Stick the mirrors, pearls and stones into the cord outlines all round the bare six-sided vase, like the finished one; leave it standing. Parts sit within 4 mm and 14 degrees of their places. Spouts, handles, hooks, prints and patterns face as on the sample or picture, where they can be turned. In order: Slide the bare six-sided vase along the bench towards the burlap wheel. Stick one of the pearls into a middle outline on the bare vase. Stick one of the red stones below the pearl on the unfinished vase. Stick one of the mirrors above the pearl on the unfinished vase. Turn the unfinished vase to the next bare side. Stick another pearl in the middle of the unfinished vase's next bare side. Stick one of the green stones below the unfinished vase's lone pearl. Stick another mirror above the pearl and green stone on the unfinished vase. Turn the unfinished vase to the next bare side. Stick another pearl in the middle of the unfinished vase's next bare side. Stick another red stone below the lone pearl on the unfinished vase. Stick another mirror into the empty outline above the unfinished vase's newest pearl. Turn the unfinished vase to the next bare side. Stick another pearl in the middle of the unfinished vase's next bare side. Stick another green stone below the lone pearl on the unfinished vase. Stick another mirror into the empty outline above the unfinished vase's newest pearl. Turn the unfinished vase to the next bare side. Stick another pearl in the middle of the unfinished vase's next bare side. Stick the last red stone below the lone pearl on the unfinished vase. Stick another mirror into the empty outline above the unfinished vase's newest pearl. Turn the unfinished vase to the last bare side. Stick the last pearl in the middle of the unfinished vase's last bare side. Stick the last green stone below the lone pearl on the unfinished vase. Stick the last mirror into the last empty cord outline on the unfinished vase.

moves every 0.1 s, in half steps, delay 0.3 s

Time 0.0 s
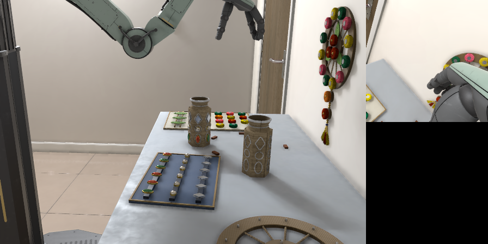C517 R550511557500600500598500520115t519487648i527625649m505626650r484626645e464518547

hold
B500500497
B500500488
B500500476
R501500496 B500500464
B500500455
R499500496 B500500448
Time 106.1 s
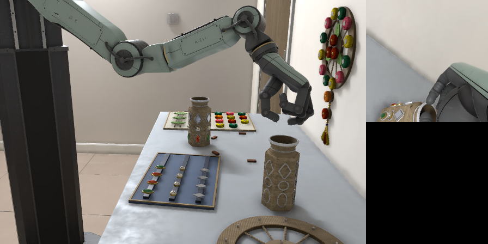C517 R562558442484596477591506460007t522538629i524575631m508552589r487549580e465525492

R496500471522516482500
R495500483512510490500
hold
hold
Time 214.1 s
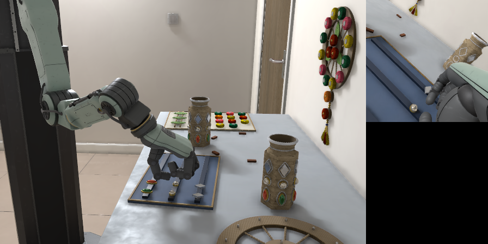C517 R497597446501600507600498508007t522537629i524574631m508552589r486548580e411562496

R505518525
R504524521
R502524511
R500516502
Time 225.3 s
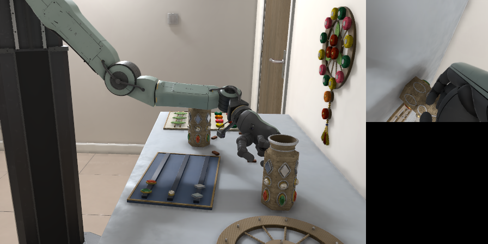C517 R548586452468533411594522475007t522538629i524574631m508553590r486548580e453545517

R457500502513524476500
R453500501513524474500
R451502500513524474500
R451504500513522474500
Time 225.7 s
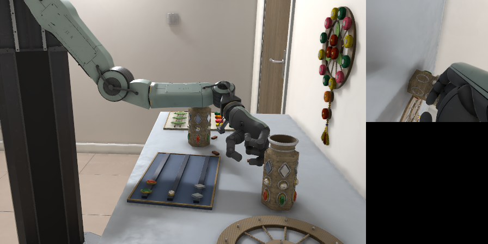C517 R540587453463546420592509462007t522538629i524574631m508553590r486548580e447550517

R455504499511522476500
R458506498511524476500
R458504498513524476500
R458504498513522474500
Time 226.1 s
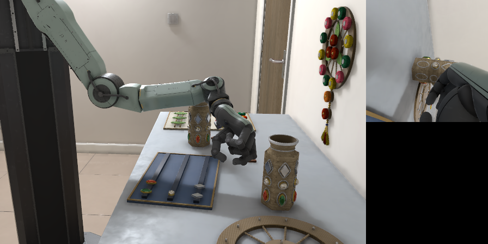C517 R529588454461562432585495447007t522538629i524574631m508553590r486548580e438555517

R458504498513522474500
R458504498513524476500
R458504498513524476500
R458504498513522474500
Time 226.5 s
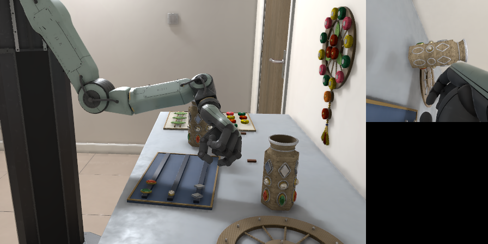C517 R520590454465576446572485432007t522538629i524574631m508553590r486548580e430559517

R457504500513522474500
R458504498513524476500
R456506497513524476500
R455506499513522474500
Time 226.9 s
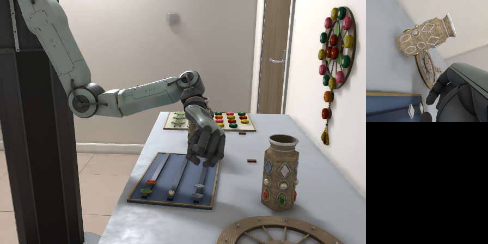C517 R511591454473587460556480419007t522538629i524574631m508553590r486548580e422562516

R455506499513522474500
R455506499513522474500
R456506497513522476500
R455506499513524476500
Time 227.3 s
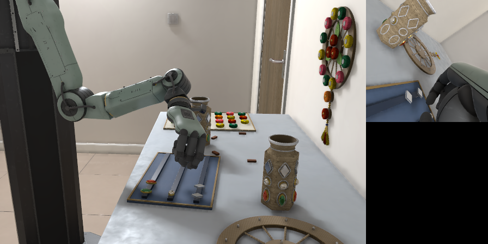C517 R502593455486595473536480409007t522538629i524574631m508553590r486548580e413565517

R455506499513524474500
R455508499513522474500
R455508499513522476500
R455508499513522474500
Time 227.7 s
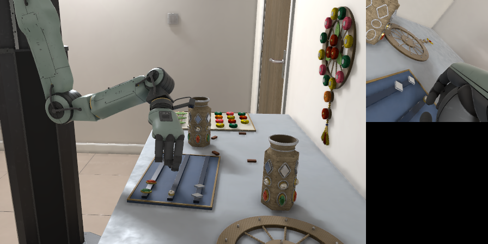C517 R491594455504599485513485402007t522538629i524574631m508553590r486548580e403568518

R455508499513522474500
R457508500511522478500
R463506501510520480500
R475504501507512485500
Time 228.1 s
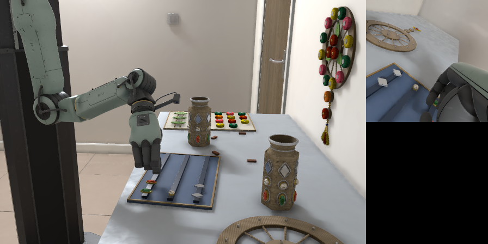C517 R483596455520598493497493400007t522538629i524574631m508553590r486548580e391569522

hold
hold
hold
hold
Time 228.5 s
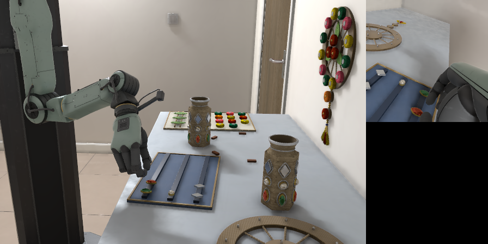C517 R477597455532595496485501401007t522538629i524574631m508553590r486548580e385569524

R511506496
R520512490
R523518488500502500500
R518524491
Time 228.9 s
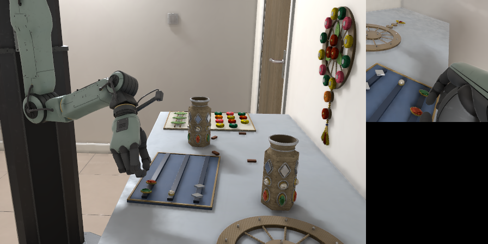C517 R477597455532595496485501401007t522538629i524574631m508553590r486548580e386569524

R509522498
R502514500500500500500
R500508500
hold
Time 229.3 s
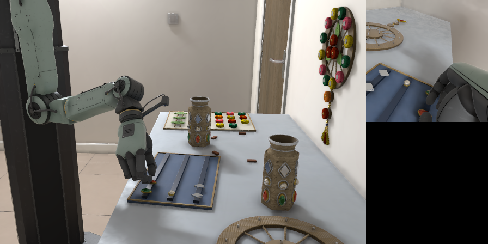C517 R482602453531595496484501401007t522538629i524574631m508553590r486548580e389569523

hold
Rt500502500i500498500
Rt500506500i500495500
hold
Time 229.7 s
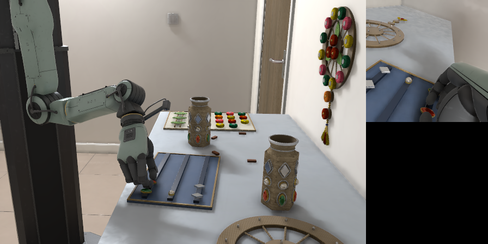C517 R482603453531595496484501401007t522538629i524574631m508553590r486548580e389569523

Rt500499500i500495500
Ri501495500
Rt500500499i500499499
Rt501504498i501498498m500500498r500500498
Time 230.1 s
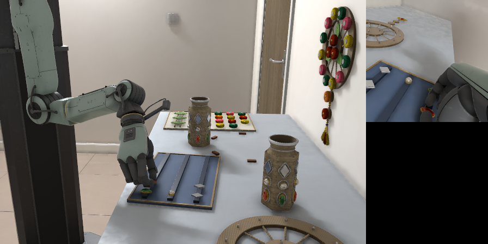C517 R482603453532595496484501401001t522541630i524570631m508553590r486548580e389569523

R500500502t501506497i501496497m500499496r500500496
Rt501506497i501495497
Rt501507497i501494497m500500496r500500496
Rm500500496r500500497
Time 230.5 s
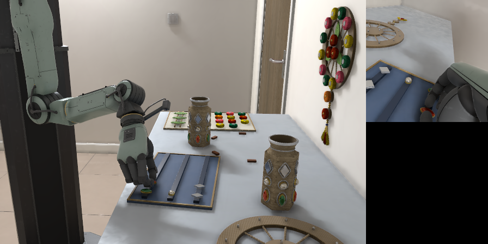C517 R482603453531595496484501401001t522540629i525569631m508553588r486548579e389569523

Rm500500496r500500497
Rm500500496r500501497
R500500500502500500500
R500498498513500498500m500500496r500501497
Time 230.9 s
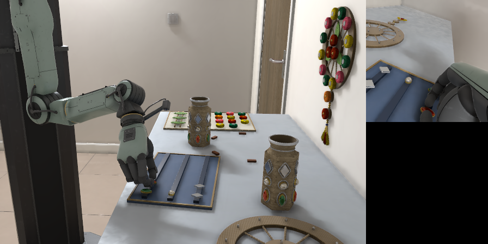C517 R482603453532595496484501401001t522541629i525569631m508552583r486548574e389569523

R499496496521500496500
R500490498517500497500m500501497r500501497
R500482500506498501500
R506474501495490507500
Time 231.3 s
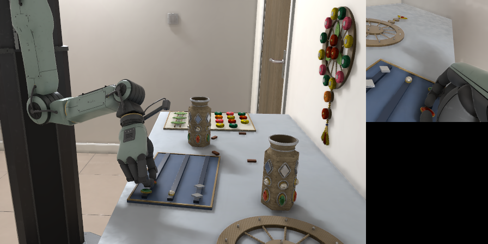C517 R482603453533595502484507402001t522541629i525569631m508552578r486549570e391569522

R514470503487482516500m500501499r500502499
R526474503484480521500
R540482504482478521500
R550490504482476521500
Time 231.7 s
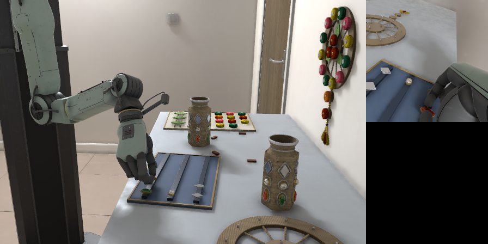C517 R482598454529595505489509401002t522541629i525569631m508553576r486550568e394569520

R552496504482476521500
R552498504480478520500
R552498504480478520500
R554498505482476521500
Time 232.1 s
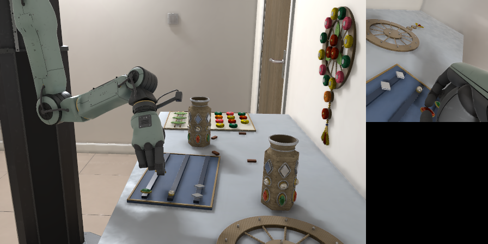C517 R492595454511599493508493401002t522541629i525569631m508554575r486552567e403567517

R554498505482476519500
R554498505482476519500
R552498506482478521500
R552498506480478520500
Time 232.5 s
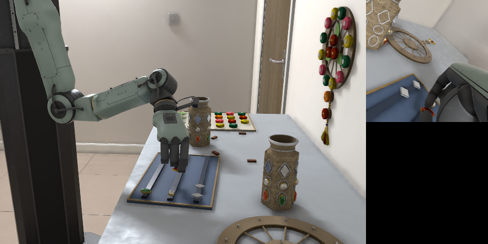C517 R502595454499598481525482405002t522541629i525569631m508554575r486552567e412565516

R552500506480476518500
R552500506482476519500
R552500506482476521500
R550500504482476521500
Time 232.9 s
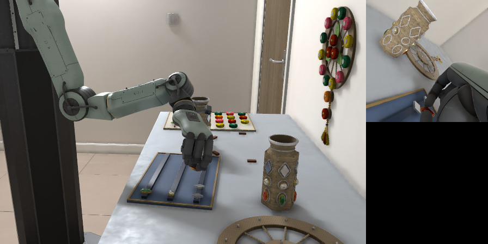C517 R513594455488593465545474414002t522541629i525569631m508554575r486552567e421563516

R550500504482476519500
R552500504482476519500
R552500504482478519500
R552502504482478521500
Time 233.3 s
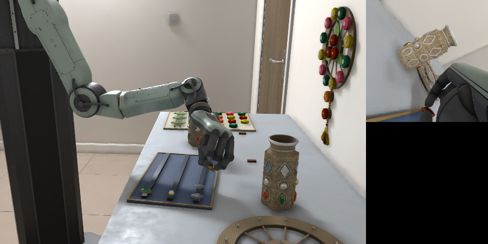C517 R524594455480584450564472428002t522541629i525569631m508554575r486552567e429560517

R552502504482476521500
R551502500482476519500
R549504498482476519500
R547506497482476519500
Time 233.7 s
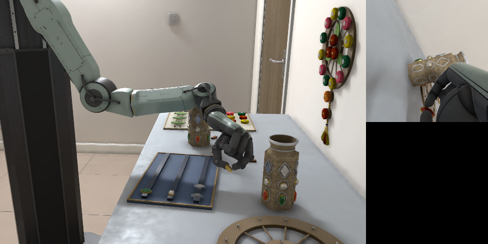C517 R536594455477572435579475444002t522541629i525569631m508554575r486552567e438555517

R546508495482476521500
R544508493482476521500
R543510490482476519500
R539512489482476519500
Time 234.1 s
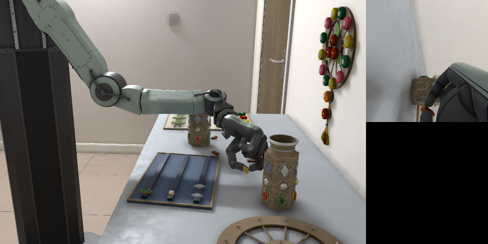C517 R547594454480559422591481463002t522541629i525569631m508554575r486552567e446550517

R535512487482476519500
R533510486484478517500
R527510487487482514500
R516506491492490509500
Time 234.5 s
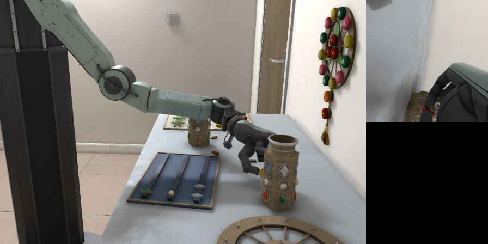C517 R558596451488542410599494484002t522541629i525569631m508554575r486552567e453545516

hold
hold
hold
hold
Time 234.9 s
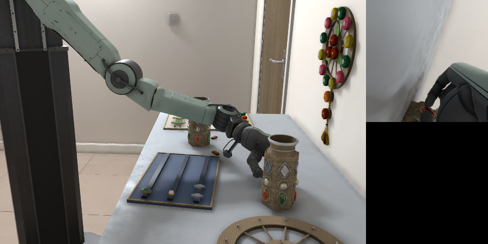C517 R562597449492535406600501492002t522541629i525569631m508554575r486552567e457541514

hold
hold
hold
R498508489502500502500
R498516479501500504500
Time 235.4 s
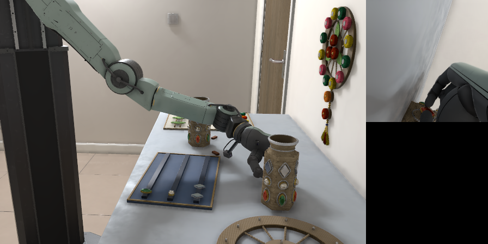C517 R562597449492535407600501492002t522541629i525569631m508554575r486552567e456541514

R500514478
R502504482500498502500
R499500485
R498500489
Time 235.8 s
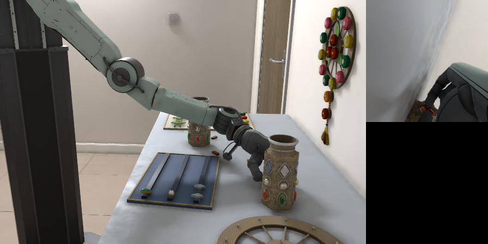C517 R562599446492535407600503492002t522541629i525569631m508554575r486552567e459539512

R499500494
hold
R500500498
R500500498t500505497i500496498
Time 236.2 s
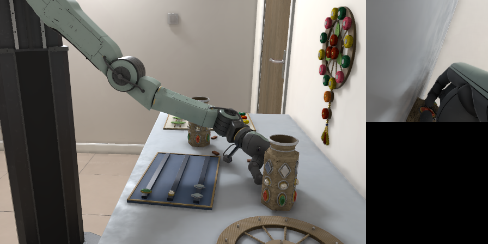C517 R561599443492535407600503493002t522541629i525569631m508554575r486552567e459539511

Rt500502499i500499499
Rt500499500i500501500
hold
Rt500498500i500501500
Rt500498500i500502500
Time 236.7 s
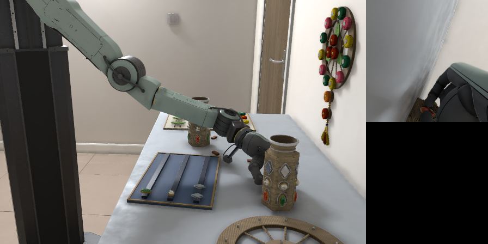C517 R562600443492535407600503493003t522540629i525570631m508554575r486552567e459538511

Rt500498500i500502500
hold
Rt500501500i499502500m500499506r500498505
Rm500498509r500496508
Rm500498509r500497508
Rm500500507r500499507
Rm500500503
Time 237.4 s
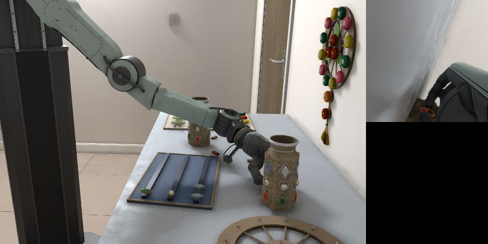C517 R562600443492535407600503493005t522539629i524573631m508552583r486549573e459538511

Rt500499500i500501500m500500503r500500503
R496498511502502498500m500500502
R490498520507506495500
R478494518514512491500t500499500
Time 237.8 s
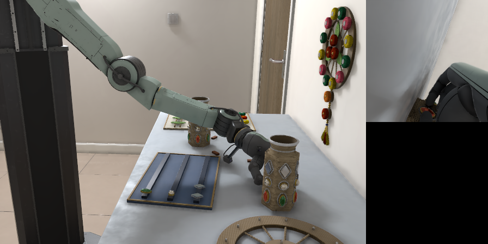C517 R561599443492535407600503493005t522539629i524574631m508552588r486548579e459538511

R467490510522518484500
R460492506524520482500m500500501
R458490504524520482500
R460490504526520483500
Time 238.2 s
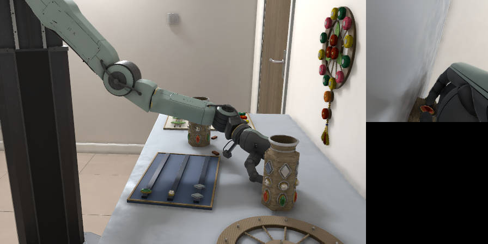C517 R557599447488546412599497485006t522538629i524575631m508552589r486548579e452545513

R460490504526520483500
R460492504524520482500
R460492504524522482500
R461492502526522483500
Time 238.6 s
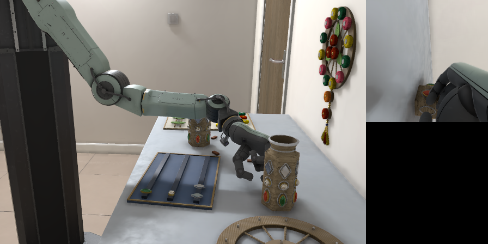C517 R548598449483564425594488469006t522538629i524575631m508552590r486548579e443551513

R461494500526520483500
R459494500524520482500
R460494498524520482500
R458496496526520483500
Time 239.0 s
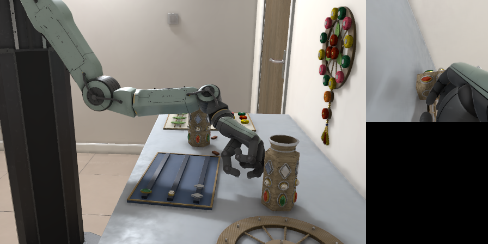C517 R539597450483580442586483452006t522538629i524575631m508552590r486548579e436556513

R458496496526520483500
R458498496525520485500
R458498494525520485500
R459498492524522482500
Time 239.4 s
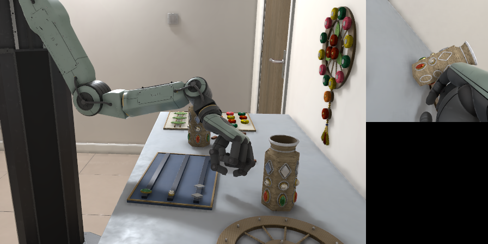C517 R530596451488591461575483436006t522538629i524575631m508552590r486548579e429559512

R457500491524522482500
R455500489526520483500
R456502487526520483500
R458502487526520483500
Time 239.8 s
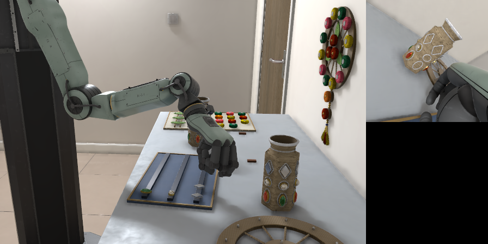C517 R520596450498599483560488421006t522538629i524575631m508552590r486548579e422562511

R458504487526518483500
R460502488522518484500
R465504489519516487500
R481502494512508492500
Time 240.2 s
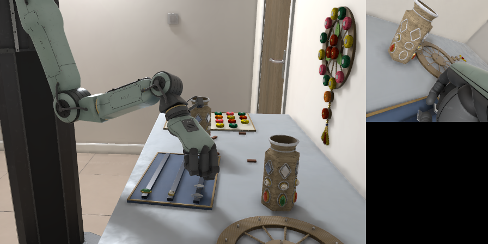C517 R512597448509600500548496412006t522538629i524575631m508552590r486548579e414564510

hold
hold
hold
R512504500
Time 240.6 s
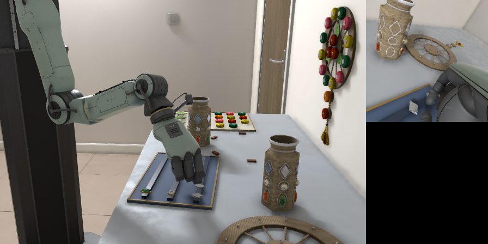C517 R508597447516598508542501409006t522538629i524575631m508552590r486548579e410565510

R524510503
R526518503
R522524504
R512522502
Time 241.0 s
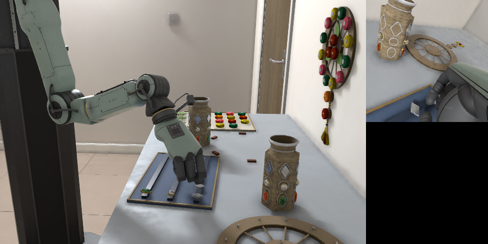C517 R510598447516598508542501409006t522538629i524575631m508552590r486548579e412565509

R502516500
R498508500
hold
hold
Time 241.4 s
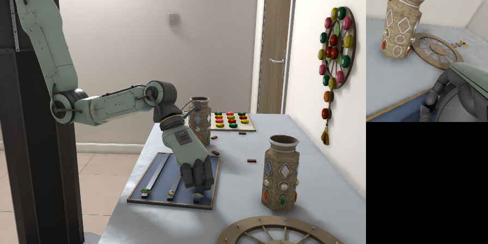C517 R513603448515598508542501409006t522538629i524575631m508552590r486548579e414564509

Rt500502500i500498500
R500500500t500505500i500495500
hold
Rt500499500i501495500
Rt500499499i500499499
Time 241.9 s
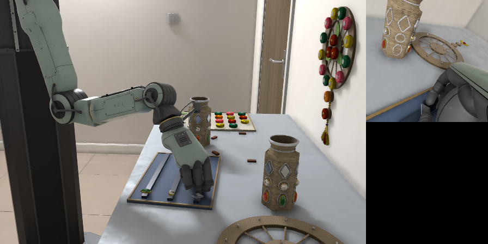C517 R513603448516598508542501409004t522539629i524572631m508552590r486548579e413564509

Rt501502498i501497498m500500499
Rt501505498i501496498m500500497r500500497
Rt501506497i501495497m500499496r500500496
Rm500500496
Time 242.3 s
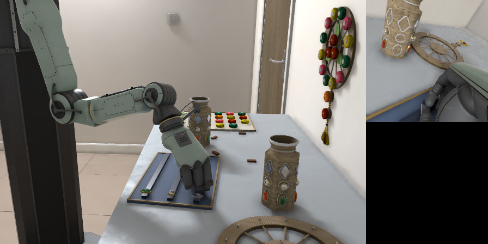C517 R513603448516598508542501409003t522539629i524570631m508552590r486548579e413564509

Rt501507497i501494497m500500496r500500497
Rm500500496r500500497
Rm500500496r500500497
Rm500500496r500501497
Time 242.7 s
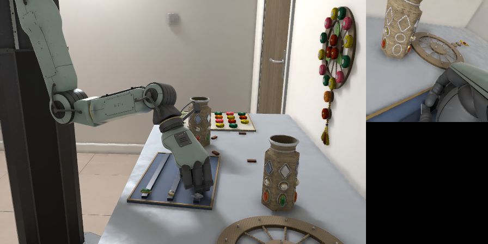C517 R513603448516598508542501409002t522539629i524570631m508552584r486548575e413564509

R500500500502500502500m500500496r500501497
R500498498511502506500
R502496498519500508500m500501497r500501497
R500490498515500507500
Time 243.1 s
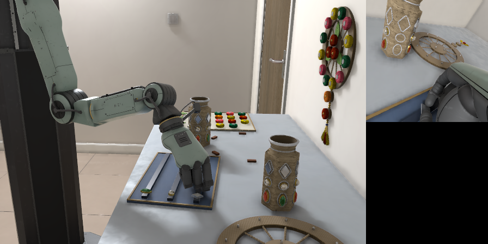C517 R513603448515598509542502409002t522540629i525570631m508552579r486549571e414564509

R500482498507498505500
R504476501496490509500m500501499r500502499
R509472504487482516500
R517472505482478521500
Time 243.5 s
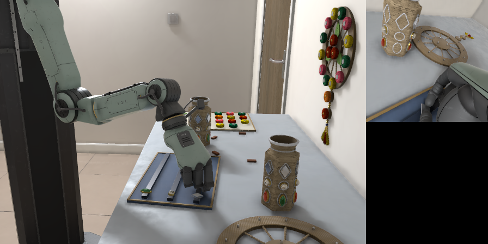C517 R513601448510598518541513410003t522540629i525570631m508553576r486550568e418562505

R523476507481478523500
R531480508481478523500
R537482507482476521500
R539484508482476521500
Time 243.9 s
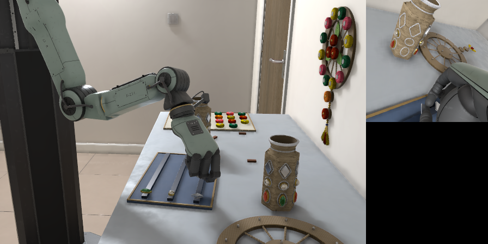C517 R516595448494600507553509416003t522540629i525570631m508554576r486552567e425560504

R537486507482476521500
R537486509480478518500
R537486509480478518500
R537488509482476521500
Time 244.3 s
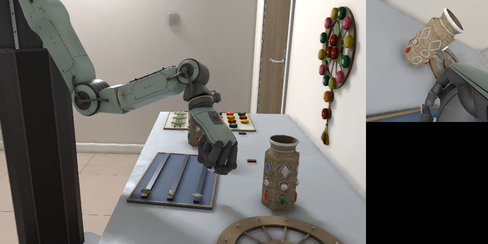C517 R523592449478597490566508426003t522540629i525570631m508554576r486552567e435555505

R537488507482476521500
R537488507482476521500
R537488509482476519500
R535488509482478519500
